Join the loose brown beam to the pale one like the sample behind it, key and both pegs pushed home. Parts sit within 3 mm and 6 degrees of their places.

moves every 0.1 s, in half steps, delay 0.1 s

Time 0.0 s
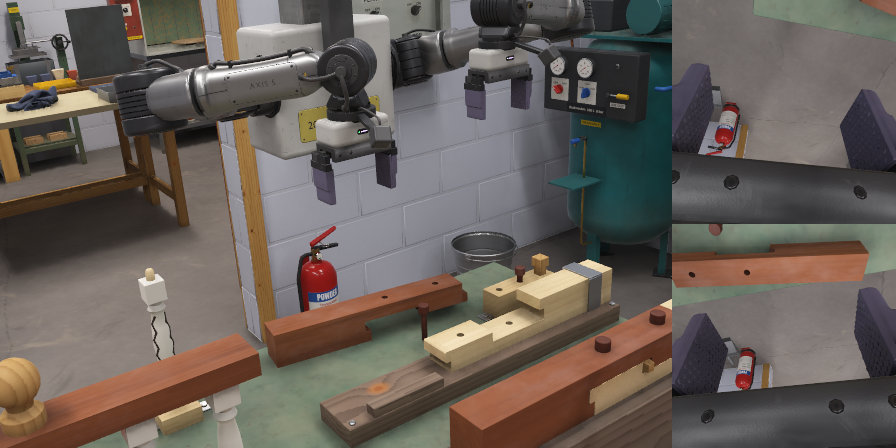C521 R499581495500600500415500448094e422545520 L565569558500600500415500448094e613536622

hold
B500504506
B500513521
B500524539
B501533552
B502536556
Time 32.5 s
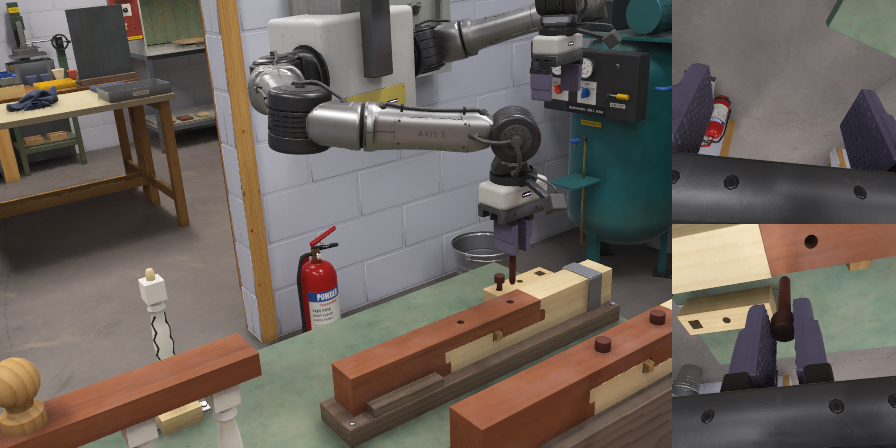C521 R556611496500600501415500447016e478557521 L598569586500600500427500431094e633534660

R494502481
R498502496
hold
R500500500
R500502500
R500510500
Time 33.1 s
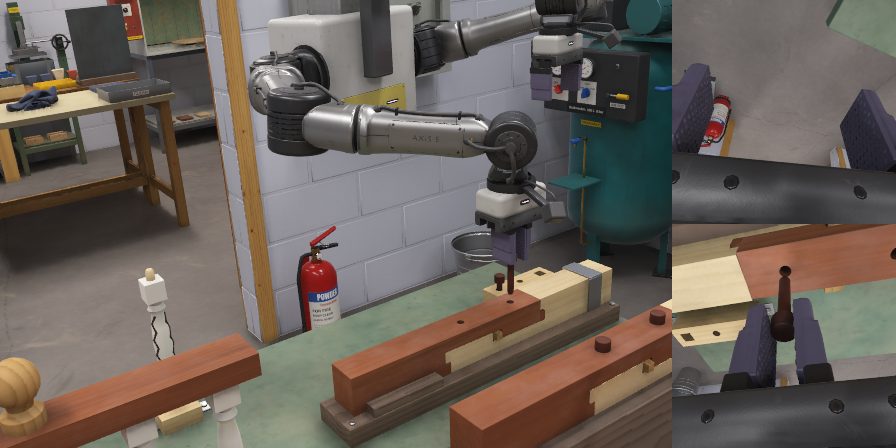C521 R555611493500600500415500447016e478557521 L598569586500600500427500431094e633534660

R500518500500500498500
R500524500
R498526500
R500534500
R500544500
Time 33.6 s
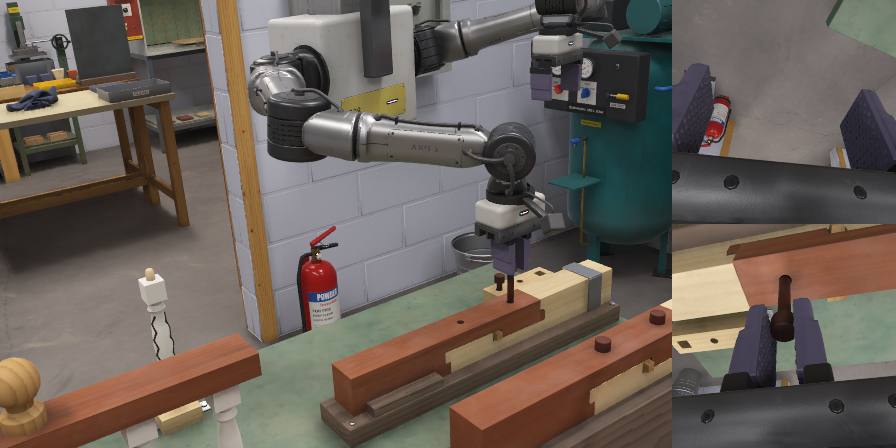C521 R555616493501600500415501447016e478560521 L598569586500600500427500431094e633534660

R500548500
R500546500
R500536500
R500524500
R500512500
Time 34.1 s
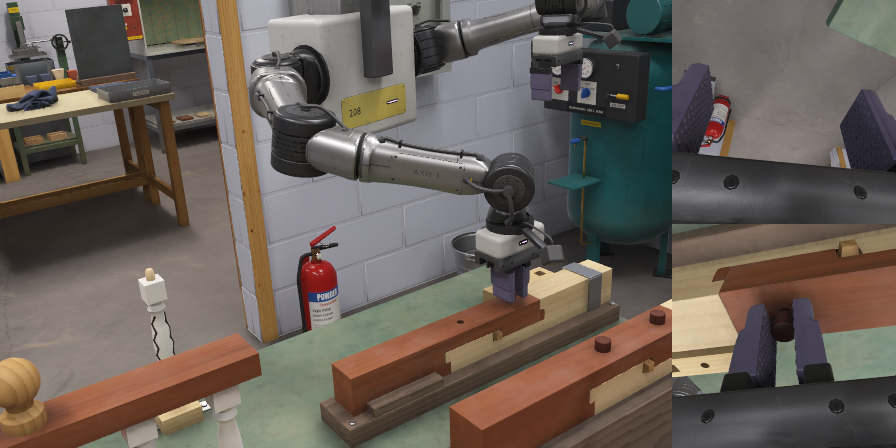C521 R555628493501600500415501447016e479566521 L598569586500600500427500431094e633534660

hold
hold
R500504500500500500515
hold
hold
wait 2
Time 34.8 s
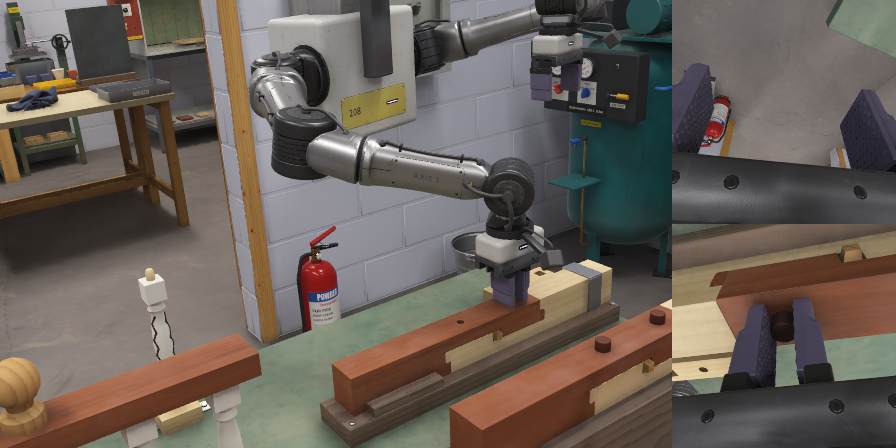C521 R555629493501600500415501447025e479567521 L598569586500600500427500431094e633534660

hold
R500490498
R500476500
R502466516e492476497
R505464543
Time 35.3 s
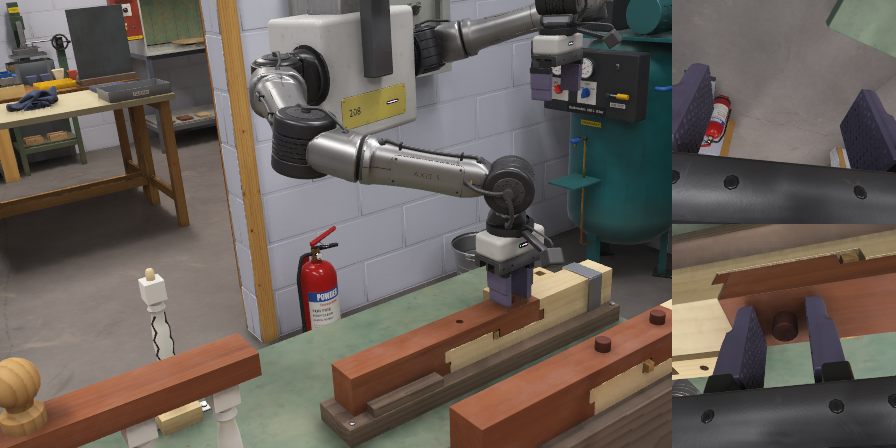C521 R555627493501600500415501447031e479566521 L598569587500600500427500431094e633534660

R506478571500500502503
R507500593
R508514602
R508518600
R508516584e508502501
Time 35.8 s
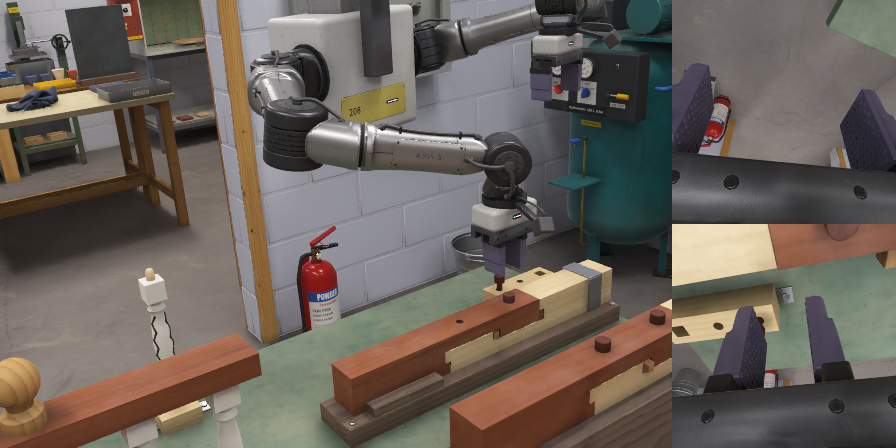C521 R557624515500600500415500447033e476564521 L598569587500600500427500431094e633534660

R505512557
R502506530
hold
R502500502
hold
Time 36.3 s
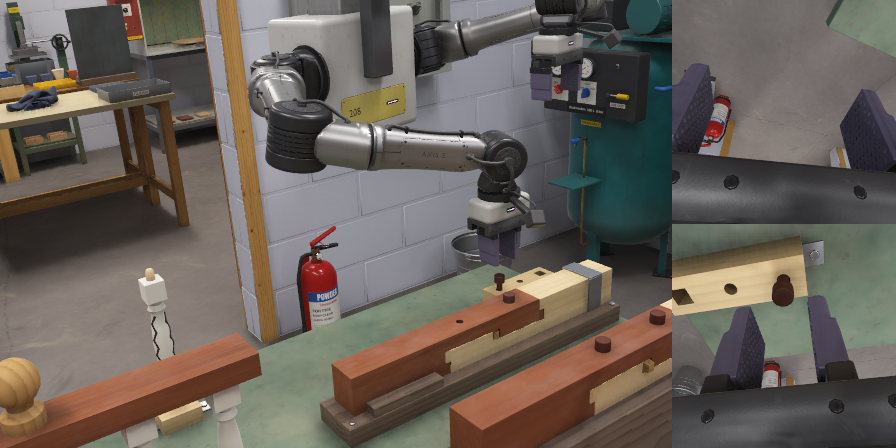C521 R558626525500600500415500447034e478564521 L598569586500600500427500431094e633534660

hold
R500510500
R500522500
R500536500
R500542500
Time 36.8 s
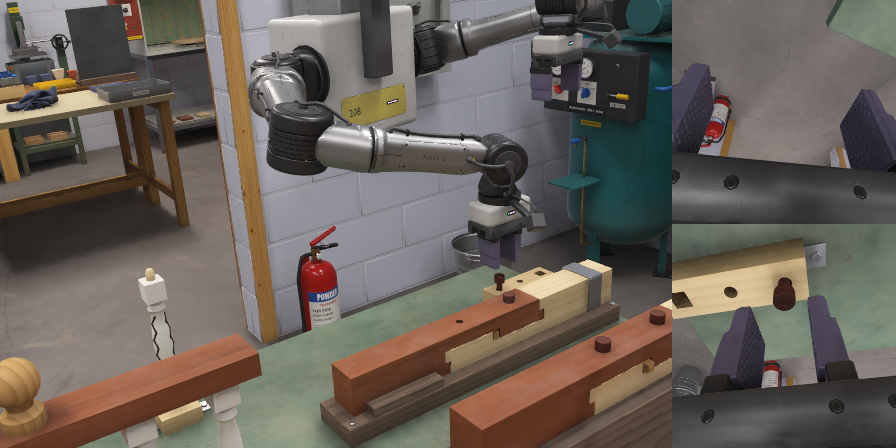C521 R558629526500600500415500447034e478566521 L598569586500600500427500431094e633534660

R500536500
R500524500
R500512500
hold
R502500500
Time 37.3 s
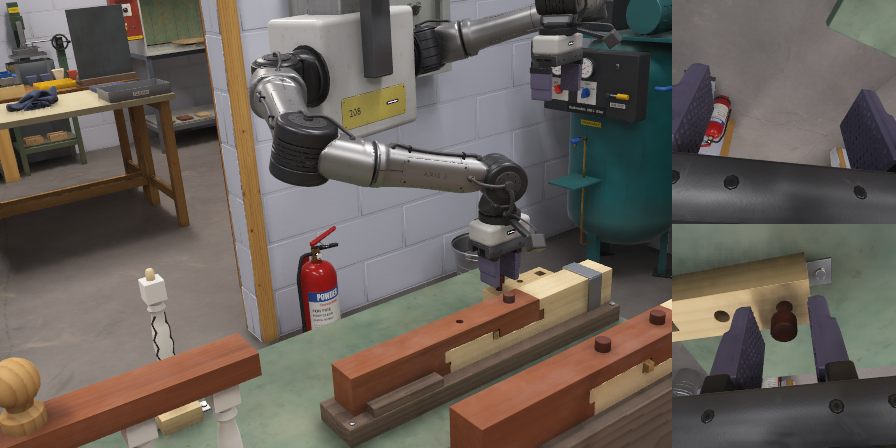C521 R558636526500600500415500447034e479569521 L598569586500600500427500431094e633534660

R500500500500500500466
R500500500
hold
hold
hold
hold
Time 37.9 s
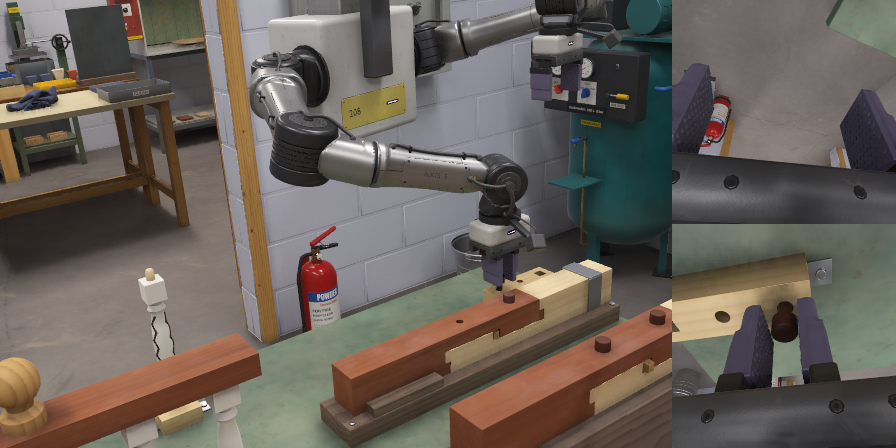C521 R558636526500600500415500447017e479569521 L598569586500600500427500431094e633534660

hold
hold
R500492500
R500478500
R500456500
R500428500e495460495
